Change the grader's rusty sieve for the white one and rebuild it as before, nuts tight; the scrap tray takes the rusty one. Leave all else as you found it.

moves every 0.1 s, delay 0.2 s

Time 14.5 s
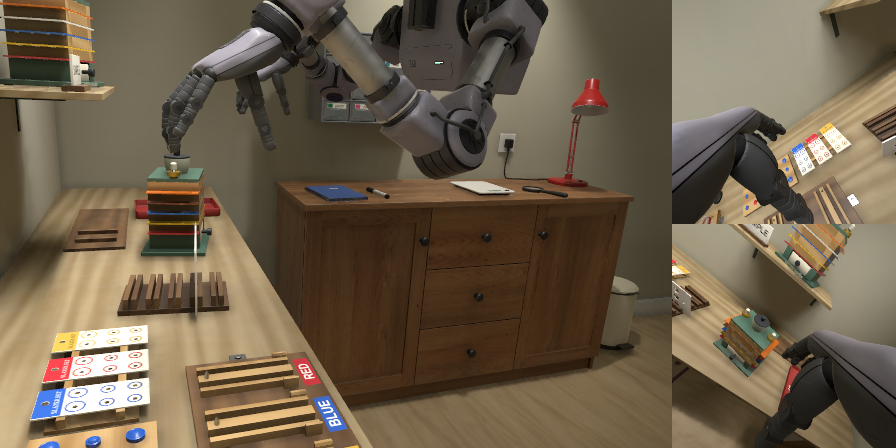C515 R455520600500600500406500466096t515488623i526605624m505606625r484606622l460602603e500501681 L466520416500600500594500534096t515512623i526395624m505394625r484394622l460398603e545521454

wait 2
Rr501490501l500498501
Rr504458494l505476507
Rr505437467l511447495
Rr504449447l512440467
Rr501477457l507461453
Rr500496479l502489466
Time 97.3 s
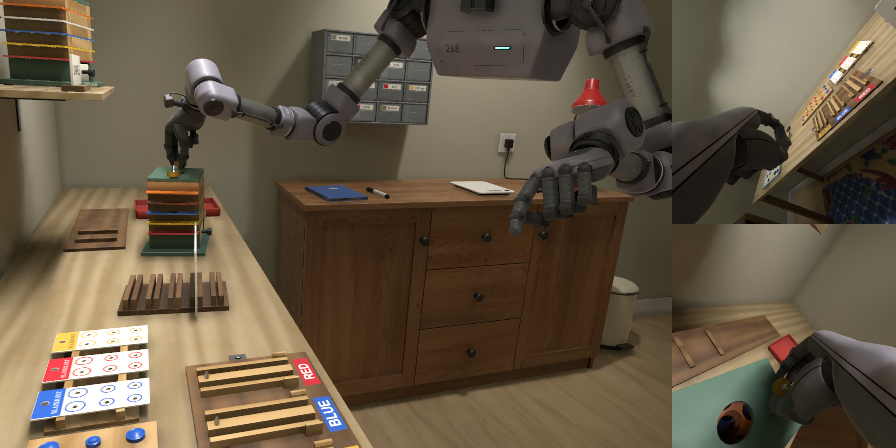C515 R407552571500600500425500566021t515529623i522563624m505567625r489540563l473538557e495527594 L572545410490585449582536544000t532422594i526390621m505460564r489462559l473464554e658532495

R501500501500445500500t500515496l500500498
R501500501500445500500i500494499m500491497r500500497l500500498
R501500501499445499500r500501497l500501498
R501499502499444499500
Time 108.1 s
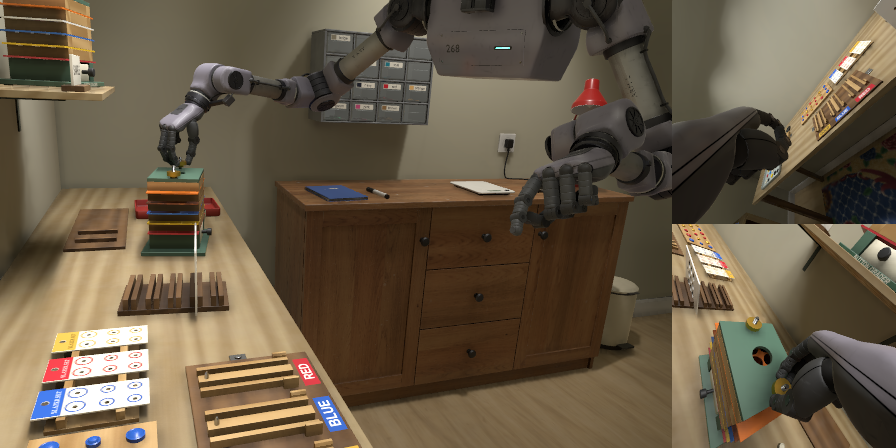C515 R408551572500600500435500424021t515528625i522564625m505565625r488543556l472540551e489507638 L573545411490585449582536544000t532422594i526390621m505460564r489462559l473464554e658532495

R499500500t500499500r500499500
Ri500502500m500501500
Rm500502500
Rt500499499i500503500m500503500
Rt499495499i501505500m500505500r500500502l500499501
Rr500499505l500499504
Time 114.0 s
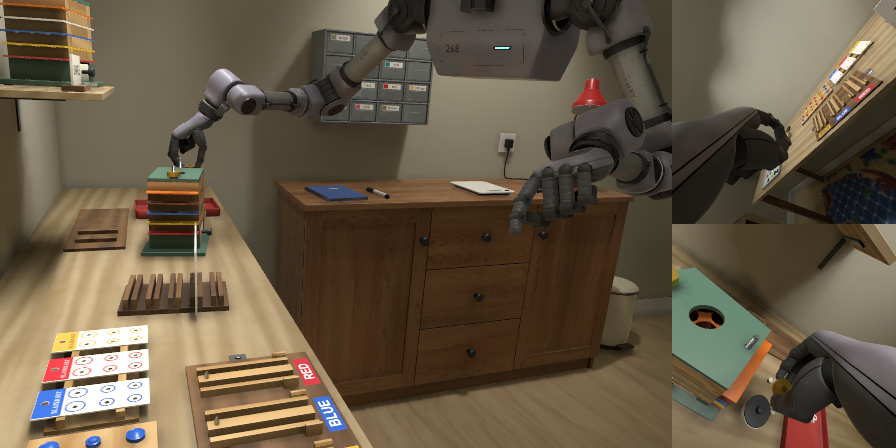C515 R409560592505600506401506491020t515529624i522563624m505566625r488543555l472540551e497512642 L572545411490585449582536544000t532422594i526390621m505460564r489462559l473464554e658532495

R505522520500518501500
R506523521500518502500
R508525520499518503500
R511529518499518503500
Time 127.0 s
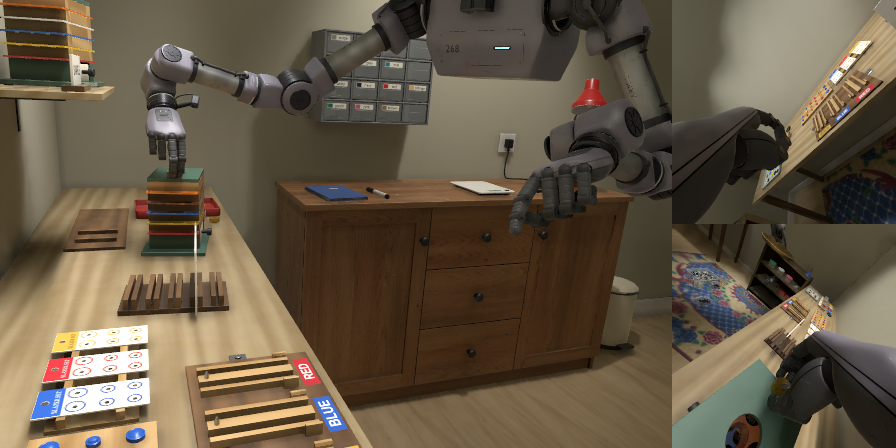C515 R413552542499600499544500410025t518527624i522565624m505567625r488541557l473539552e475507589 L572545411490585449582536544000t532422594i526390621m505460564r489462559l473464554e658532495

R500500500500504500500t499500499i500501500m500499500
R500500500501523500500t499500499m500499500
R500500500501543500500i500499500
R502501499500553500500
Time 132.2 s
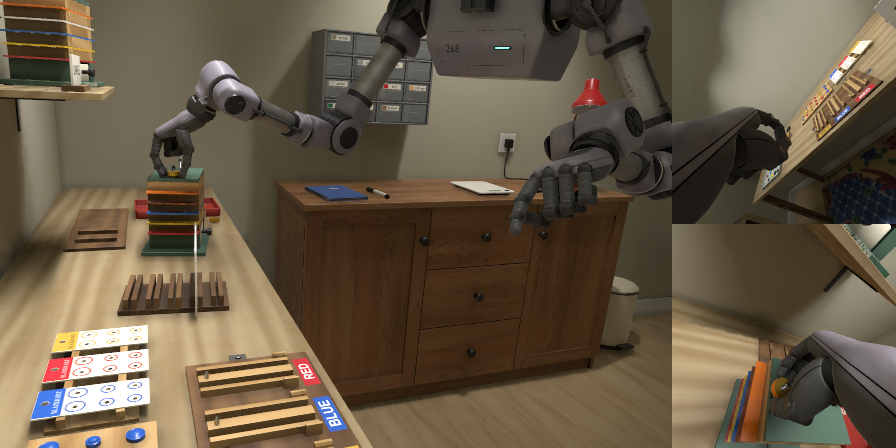C515 R412552541500600498407501537029t515525624i522569626m505569625r489540566l473538559e502528574 L572545410490585449582536544000t532422594i526390621m505460564r489462559l473464554e658532495

R500499500502531500500t500504500m500495500
Rt501504499i500498499m500497499
Rt502512497i500495498m500493497r500500498l500500498
R501500500500495499500t502519494i499491497m500490495r500500497
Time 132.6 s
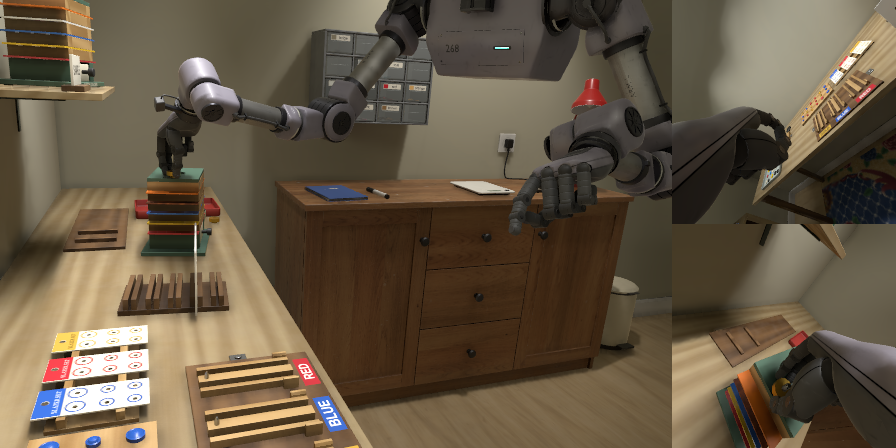C515 R412552541499600500435500576024t515527625i522564625m505567626r489540566l473538559e497521564 L572545411490585449582536544000t532422594i526390621m505460564r489462559l473464554e658532495

R501500499500477499500t501519494i499490497m500490495l500500497
R501500500500458500500t501519494i499489497m500488495r500500497
R501500500500449500500m500489496r500500497l500500498
R501500500500446500500l500500498
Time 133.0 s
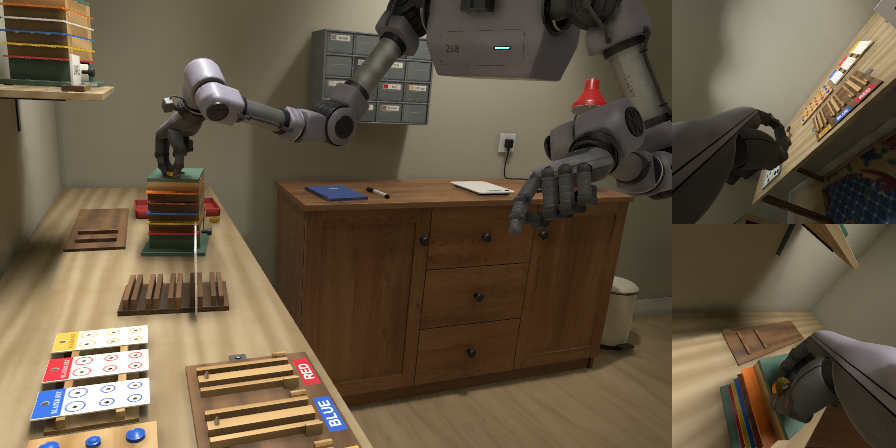C515 R412552541500600500410500543020t516529624i522563625m505566625r489540562l473538556e501526570 L572545410490585449582536544000t532422594i526390621m505460564r489462559l473464554e658532495

R501500501500444500500i499491497r500500497l500500498
R501500501500444500500
R501500501500443500500t500519494r500501497l500501498
R501500502499444500500
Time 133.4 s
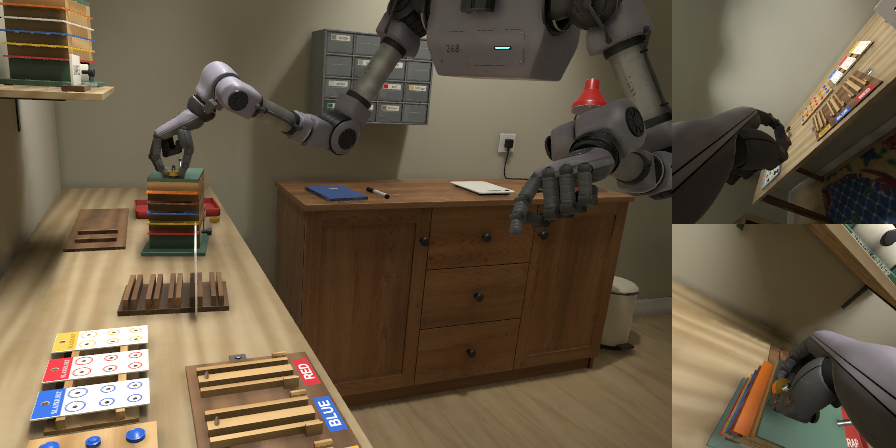C515 R413552540500600501404500472020t516529624i522562625m505565625r489540559l473538554e501530590 L573545410490586449582536544000t532422594i526390621m505460564r489462559l473464554e658532495

R500500502499445500500
R500500502499445499500i499492498r500501499l500501498
R499499502499445499500
R499499502499445499500t499514496i500494499m500493498l500501499
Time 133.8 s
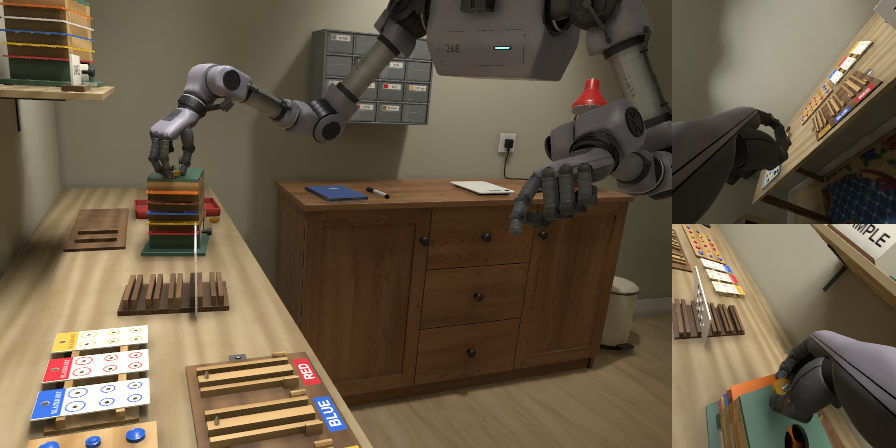C515 R414552541500600501456501410020t516529624i522562625m505565625r488541557l473539552e489522604 L573545411490586449582536544000t532422594i526390621m505460564r489462559l473464554e658532495

R498500502499445500500t499505499i500498499m500498499l500500501
R498500501499448500500t500499500i500500499m500501500r500499501l500499501
R499499500500467499500l500499501
R500499500500487499500t499499500i500500499m500501500
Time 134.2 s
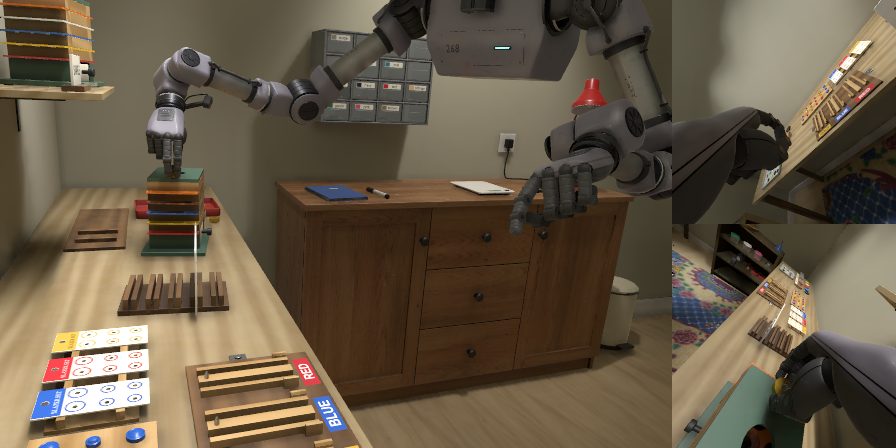C515 R413552542499600500533500406022t517528624i522564625m505566625r488542557l472539552e477510592 L572545411490585449582536544000t532422594i526390621m505460564r489462559l473464554e658532495

Rt499500500m500501500
Rt499498500i500502500m500503500
R500500499500504500500
R499500499501523500500i500502501
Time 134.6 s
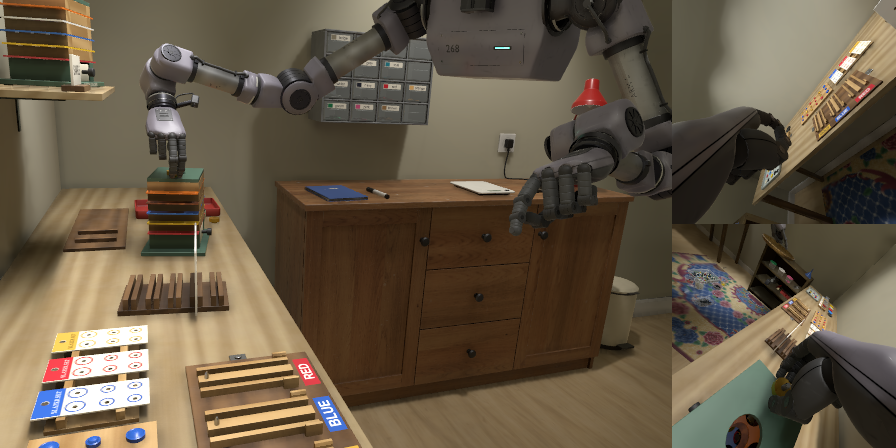C515 R413552542500600500544500410025t516526624i522565624m505567625r488541558l473539552e475507589 L572545411490585449582536544000t532422594i526390621m505460564r489462559l473464554e658532495

R500501500501544500500
R502501500500553500500
R501500499499555500500i500499500
R500500497499555501500i500499499l500500501
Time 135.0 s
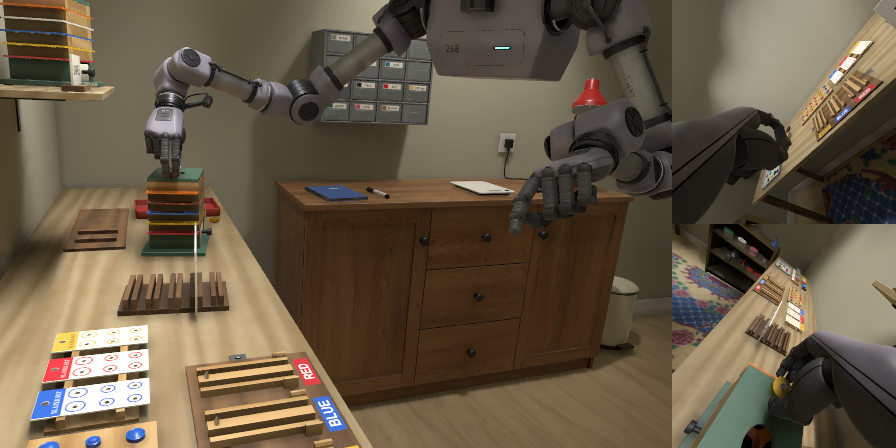C515 R413552542500600501491501400029t516524624i522567626m505569625r488541558l473539552e483517601 L572545411490586449582536544000t532422594i526390621m505460564r489462559l473464554e658532495

R500500497499556501500i500501500r500499504l500499503
R500500498499555501500i500502500r500499505l500499505
R499500499500556501500t499500500i500502500r500499506l500499505
R498500499501555501500i500502500r500500504l500500504
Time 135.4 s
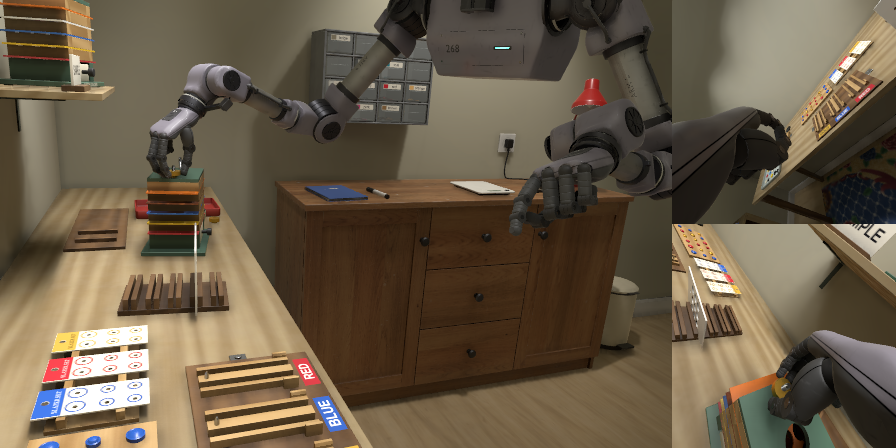C515 R413552541500600499421500439029t516524624i522567625m505569625r489540561l473538555e496528600 L573545411490585449582536544000t532422594i526390621m505460564r489462559l473464554e658532495

R499500499501556500500r500500503
R499500499501555500500
R499500500501556500500t500502500i500499500m500499500r500500502l500500501
R499500500501555500500t500505500i500496500m500495500r500500501
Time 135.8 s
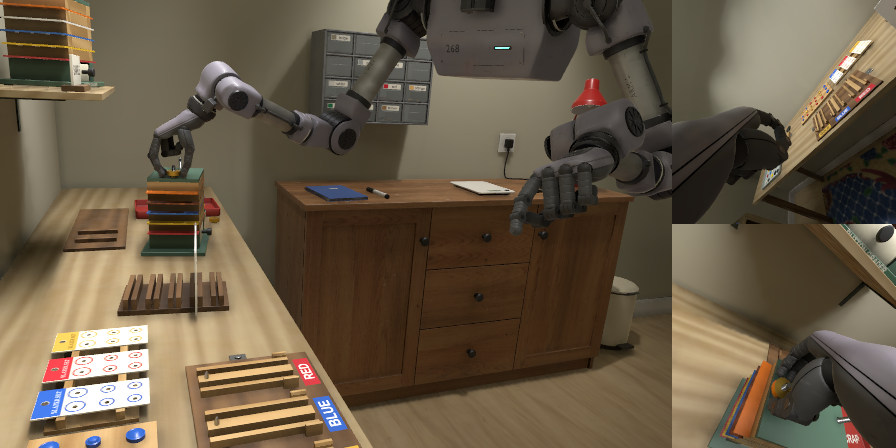C515 R413552541500600499401500517030t515524624i522569625m505569625r489540565l473538559e502530579 L572545411490585449582536544000t532422594i526390621m505460564r489462559l473464554e658532495

R499499500502550500500t500505500
R500499500502531500500t500505500i500496500m500495500
Rt501505499i500499500m500498499
Rt502512497i500496499m500494497r500501498l500500498
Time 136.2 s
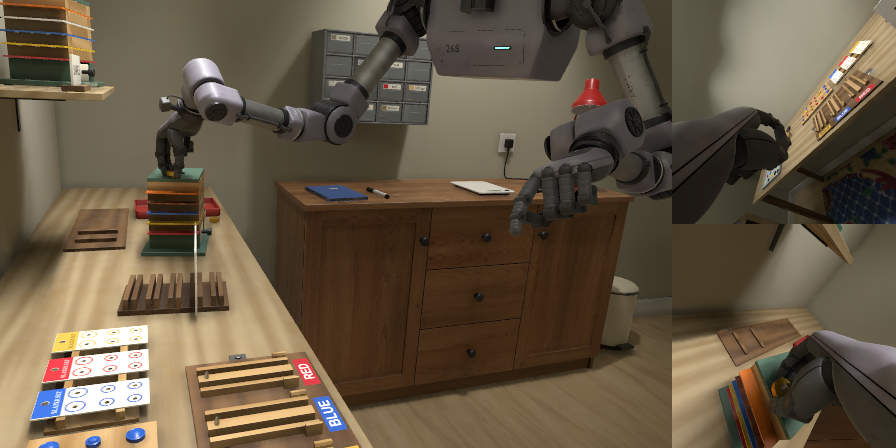C515 R412552541499600499435500576025t514526625i522565625m505567626r489540566l473538560e498522564 L572545410490585449582536544000t532422594i526390621m505460564r489462559l473464554e658532495

R500500500500495499500t502519494i499493498m500491496r500500497
R500500499500477499500t502520493i499491497m500490496r500500497l500500497
R500500499500458500500t502520493i499490497m500489496r500500497
R501500500500449500500t502520494r500500497l500500498
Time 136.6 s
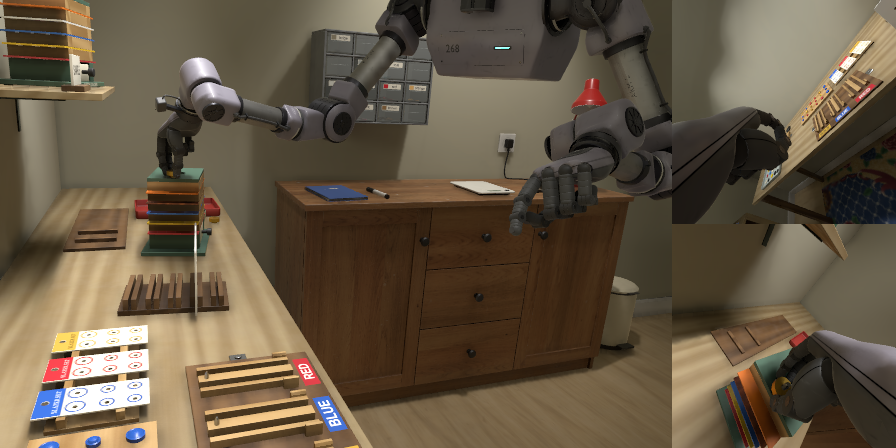C515 R412552541500600500424500565022t515529624i522565625m505566625r489540563l473538557e499524566 L572545410490585449582536544000t532422594i526390621m505460564r489462559l473464554e658532495

R501500500500447500500r500500497l500500498
R501500500500445500500r500500497l500500498
R501500500499444500500
R501500500499445500500r500501497l500501498
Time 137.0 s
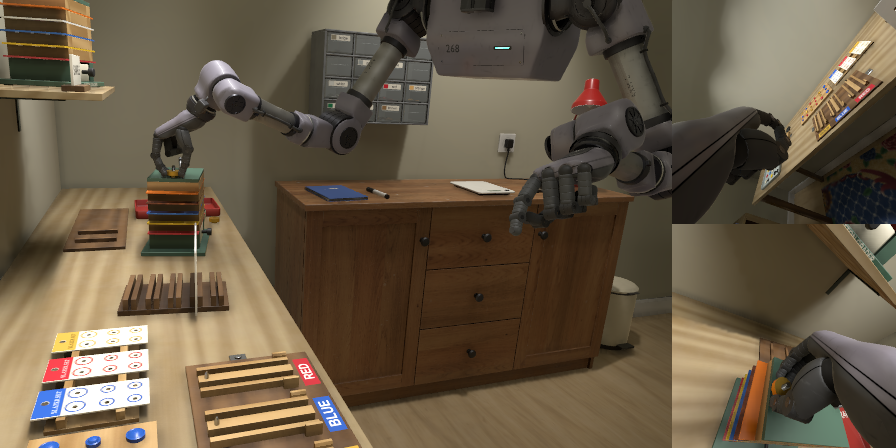C515 R413552541500600501400500492022t515528624i522565625m505565625r489540560l473538555e502531584 L572545411490586449582536544000t532422594i526390621m505460564r489462559l473464554e658532495

R501500500499444500500
R500500500499445499500
R500500501499445499500i499492498r500501499l500501498
R500500501499445499500
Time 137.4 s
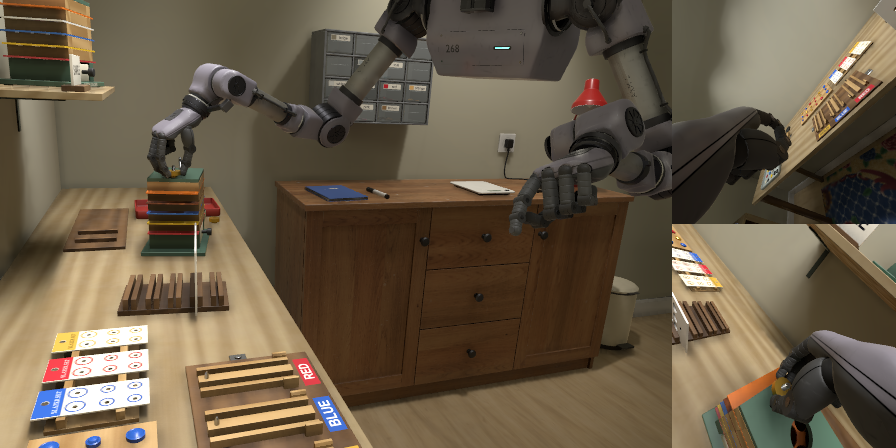C515 R413552541499600501447500415022t515528624i522564625m505565625r488541557l473539553e493525603 L572545411490586449582536544000t532422594i526390621m505460564r489462559l473464554e658532495

R500500501500444499500t502516496i500494499m500493498
R500500501500445499500t500505499i500498499m500498499l500500501
R500500501500449499500t499500500i500500499m500501500r500499500
R500499500500469498500t499499500l500499501
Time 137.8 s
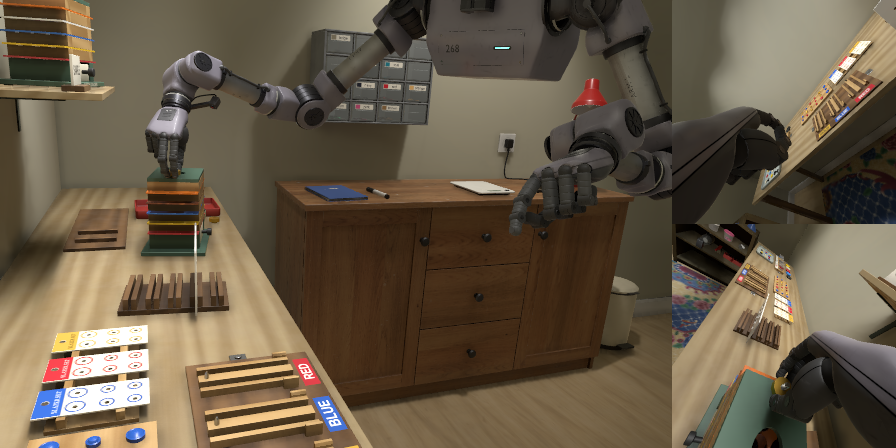C515 R413552542498600500517501401023t516528624i522565625m505565625r488542556l472539552e480513597 L572545411490585449582536544000t532422594i526390621m505460564r489462559l473464554e658532495

R501499500500489498500t499499500i500501500m500501500
Rt499499500m500501500
Rt500498500i500502501m500502500
R500500500501504500500i500501500
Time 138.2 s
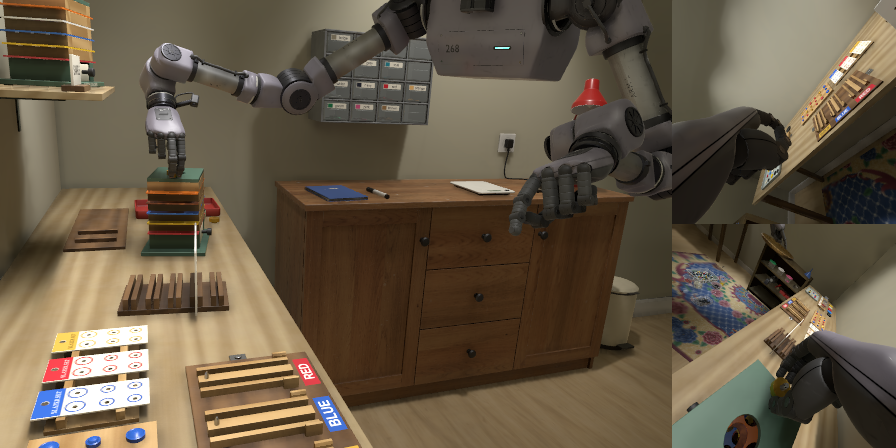C515 R413552542500600499544500410026t515526625i522566625m505567625r488541556l473538553e475507589 L572545411490585449582536544000t532422594i526390621m505460564r489462559l473464554e658532495

R500501500501523500500r500500501l500500501
R500501500500544500500i500501500m500501500r500499505l500499503
R502501500499553500500r500499505l500499505
R501500498499556500500i500502500r500499506l500499505
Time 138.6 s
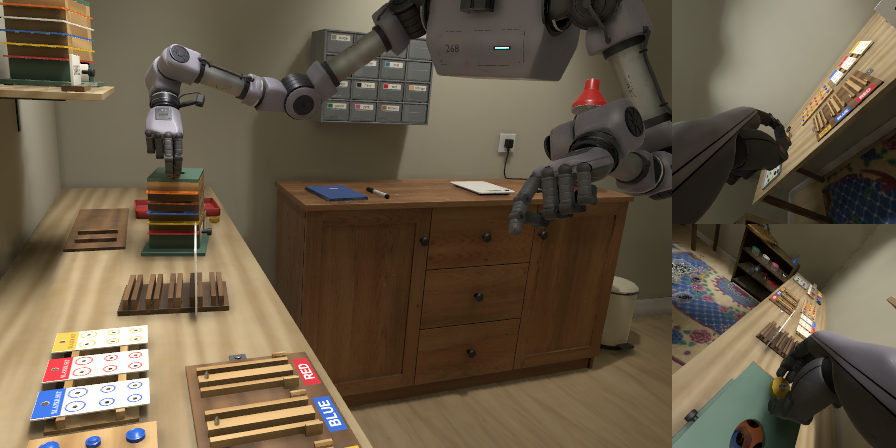C515 R413552542500600501512501401029t515524625i522568625m505568625r488541558l473538554e480514597 L572545411490585449582536544000t532422594i526390621m505460564r489462559l473464554e658532495

R500500497499555500500i500501500r500500505
R500500498499555501500r500500504l500500502
R500500499500555501500
R499500499500555500500
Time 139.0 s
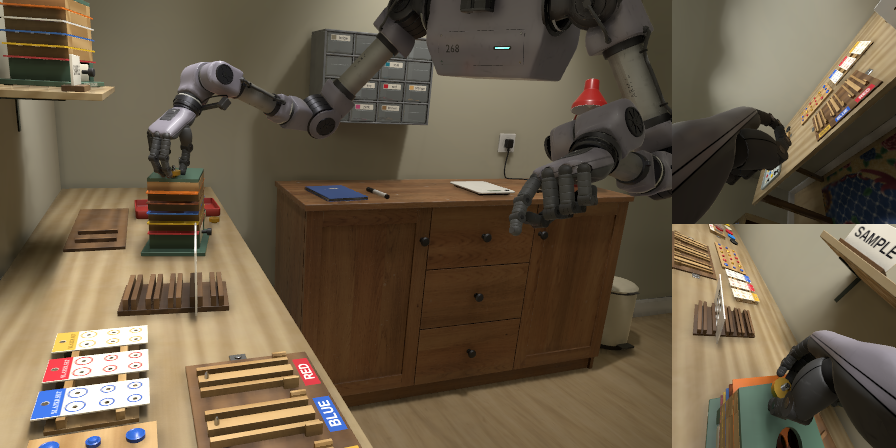C515 R413552541500600500435500424030t515524625i522569625m505569625r489540565l473537559e493525603 L572545411490585449582536544000t532422594i526390621m505460564r489462559l473464554e658532495

R498500498500556500500
R498500499501556501500
R499500499501557501500
R500499499501556500500t500503500i500499500m500498500
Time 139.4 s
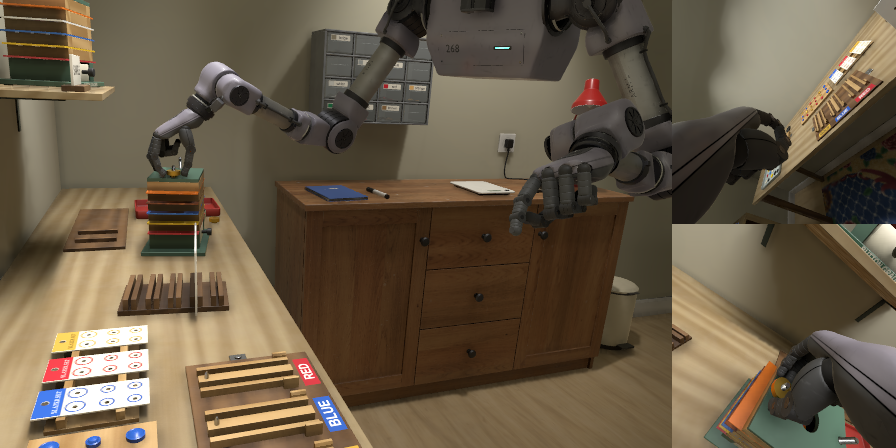C515 R413552541500600499400500495030t515524625i522569625m505569625r489540566l473537559e502531585 L572545411490585449582536544000t532422594i526390621m505460564r489462559l473464554e658532495

R499499500501555500500t500506500i500496500m500495500
R499499500502553500500t500506500
R500499500502532500500t500501500i500496500m500495500
R500499500t500505499i500499500m500498499
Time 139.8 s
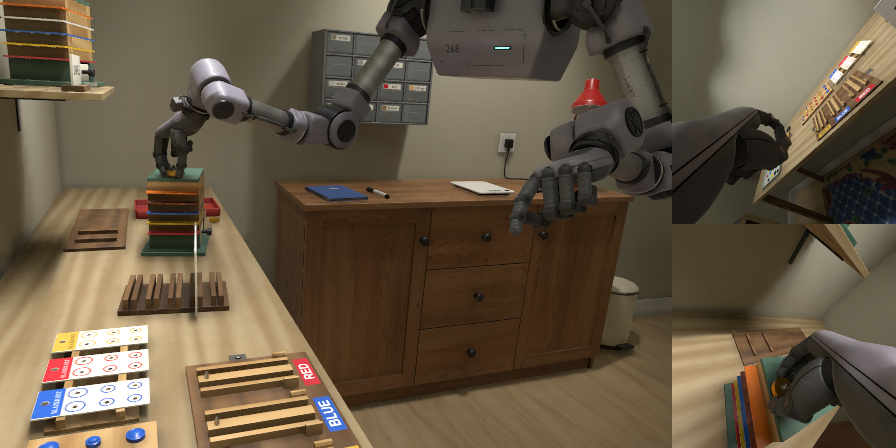C515 R412552541500600499428501570025t515527625i522566625m505566626r489540566l473537559e499523566 L572545411490585449582536544000t532422594i526390621m505460564r489462559l473464554e658532495

Rt501511497i500497499m500494497r500500498l500500499
R500500500500495500500t501519494i500494498m500491496r500500497l500500497
R500500500500477500500t501520494i499492498m500490496
R501500500500458500500t500513496i500495499m500492497r500500497
